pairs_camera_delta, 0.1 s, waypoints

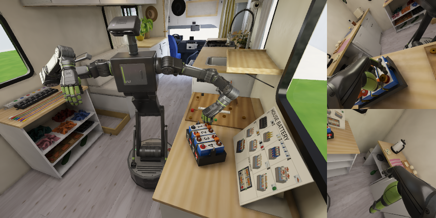R -422 -61 754, 6 83 56, 32 51 -79, 96, tips 15 -12 123, 21 106 124, 4 106 125, -13 107 122, -28 104 102. L 270 80 905, 6 83 55, 98 -14 11, 4, tips 1 -33 124, 30 -59 126, 7 -44 69, -10 -42 62, -21 -40 56. Base. Camera 726, -7 -83 -56

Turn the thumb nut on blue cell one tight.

R: position x=+0 y=+0 z=+0 rotation rx=+0.0 ry=+0.1 rz=-0.1 thumb thumb_x=+0 thumb_y=+0 thumb_z=+0 | L: position x=+0 y=+0 z=-1 rotation rx=-0.3 ry=+0.2 rz=+0.5 grip=+2 thumb thumb_x=+0 thumb_y=+2 thumb_z=+0 index index_x=-1 index_y=-3 index_z=+0 middle middle_x=+0 middle_y=+0 middle_z=-1 ring ring_x=+0 ring_y=+0 ring_z=+0 little little_x=+0 little_y=+0 little_z=+0 | base forward=+0 left=+0 turn_left=+0.0
